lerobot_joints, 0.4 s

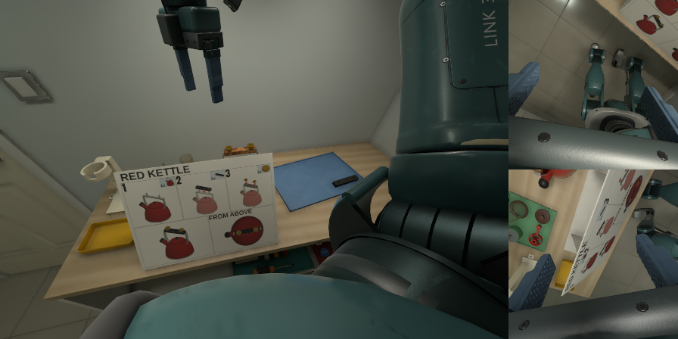R joints 144 27 -125 83 -44 93 -59, 457 -165 449, 0 0 -100, -98 -19 0, 88. L joints -24 138 61 98 137 -103 49, 357 215 499, 0 0 -100, 0 -100 0, 110. Torso joints 432. Base. Head -34 43. Camera 98 -47 565, 60 -41 -68, -57 -82 0
{"right_j1.pos": 143.8, "right_j2.pos": 27.2, "right_j3.pos": -124.9, "right_j4.pos": 83.4, "right_j5.pos": -44.0, "right_j6.pos": 92.8, "right_j7.pos": -58.8, "right_grip.pos": 80, "left_j1.pos": -24.4, "left_j2.pos": 137.6, "left_j3.pos": 60.9, "left_j4.pos": 98.4, "left_j5.pos": 137.3, "left_j6.pos": -103.4, "left_j7.pos": 49.4, "left_grip.pos": 100, "t1.pos": 432.2, "forward.pos": 0.0, "left.pos": 0.0, "turn_left.pos": 0.0, "pan.pos": -34.4, "tilt.pos": 43.0}

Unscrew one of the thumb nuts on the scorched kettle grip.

{"right_j1.pos": 136.5, "right_j2.pos": 30.1, "right_j3.pos": -125.1, "right_j4.pos": 81.3, "right_j5.pos": -50.3, "right_j6.pos": 89.8, "right_j7.pos": -13.3, "right_grip.pos": 71, "left_j1.pos": -24.4, "left_j2.pos": 137.6, "left_j3.pos": 60.9, "left_j4.pos": 98.5, "left_j5.pos": 137.2, "left_j6.pos": -103.4, "left_j7.pos": 49.4, "left_grip.pos": 100, "t1.pos": 432.7, "forward.pos": 0.0, "left.pos": 0.0, "turn_left.pos": 0.0, "pan.pos": -34.4, "tilt.pos": 43.0}
